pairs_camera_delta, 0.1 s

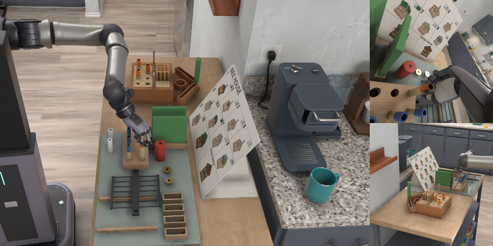R -145 63 1382, -6 76 64, 86 37 -36, 11, tips 13 27 104, 20 51 105, 6 50 105, -8 34 52. Base. Camera 1897, 6 -76 -65

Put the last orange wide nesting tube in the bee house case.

position x=+1 y=-10 z=-8 rotation rx=+0.1 ry=+0.0 rz=+0.0 grip=-11 thumb thumb_x=+1 thumb_y=+10 thumb_z=-3 index index_x=-1 index_y=-5 index_z=-2 middle middle_x=+0 middle_y=-4 middle_z=-2 ring ring_x=+0 ring_y=+0 ring_z=-1 | base forward=+0 left=+0 turn_left=+0.0
